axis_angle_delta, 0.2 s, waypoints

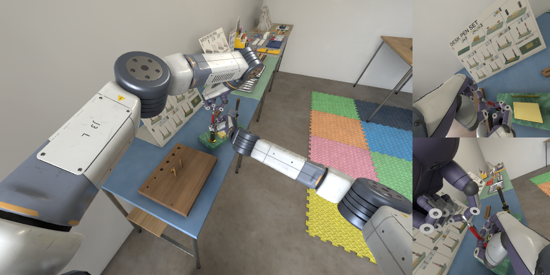R 682 107 896, 29 85 -44, 94 -33 0, 2, tips 18 33 107, 19 55 109, 6 44 63, -10 41 57, -21 41 52. L 676 102 966, 0 -1 -100, -7 -100 1, 1, tips 17 -34 107, 19 -56 109, 6 -45 63, -10 -43 56, -22 -42 51. Head 12 44. Camera 131 16 1348, 71 15 -69, 20 -98 0

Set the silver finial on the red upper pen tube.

right position: 0.0 0.0 0.0; rotation: 0.16 -0.98 -0.07 0.4; gripper: 0.0; thumb: 0.1 0.6 -0.5; index: 0.2 -1.1 -0.6; middle: 0.0 0.1 -0.1; ring: 0.0 0.2 -0.1; little: 0.0 0.1 -0.1
left position: -0.2 0.4 -0.6; rotation: -0.88 0.48 0.00 1.9; gripper: 0.0; thumb: 0.1 -1.0 -0.4; index: 0.2 1.0 -0.7; middle: 0.0 0.0 0.0; ring: 0.0 0.0 0.0; little: 0.0 0.0 0.0
